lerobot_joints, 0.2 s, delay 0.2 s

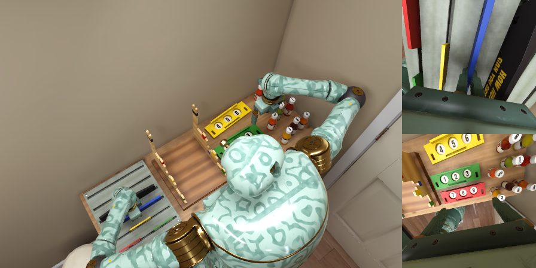R joints 67 77 -60 130 126 -117 92, 348 -330 1031, 0 1 -100, -1 -100 -1, 104. L joints 38 60 -64 105 83 -86 -21, 375 331 794, 0 0 -100, 100 0 0, 8. Torso joints 368. Base. Camera -114 298 2168, 41 -27 -87, -56 -83 -1
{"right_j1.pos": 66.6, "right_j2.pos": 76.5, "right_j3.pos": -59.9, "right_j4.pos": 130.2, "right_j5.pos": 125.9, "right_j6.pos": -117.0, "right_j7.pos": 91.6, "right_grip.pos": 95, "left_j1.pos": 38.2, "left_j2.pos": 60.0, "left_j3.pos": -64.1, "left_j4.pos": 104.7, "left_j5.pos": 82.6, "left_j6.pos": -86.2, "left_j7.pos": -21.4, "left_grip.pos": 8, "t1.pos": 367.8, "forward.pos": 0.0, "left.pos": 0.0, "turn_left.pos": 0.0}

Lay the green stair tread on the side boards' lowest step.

{"right_j1.pos": 63.0, "right_j2.pos": 73.3, "right_j3.pos": -61.2, "right_j4.pos": 128.3, "right_j5.pos": 119.2, "right_j6.pos": -113.8, "right_j7.pos": 90.5, "right_grip.pos": 95, "left_j1.pos": 40.4, "left_j2.pos": 62.2, "left_j3.pos": -63.6, "left_j4.pos": 108.6, "left_j5.pos": 86.3, "left_j6.pos": -89.8, "left_j7.pos": -18.9, "left_grip.pos": 0, "t1.pos": 367.8, "forward.pos": -0.1, "left.pos": -0.1, "turn_left.pos": 0.0}
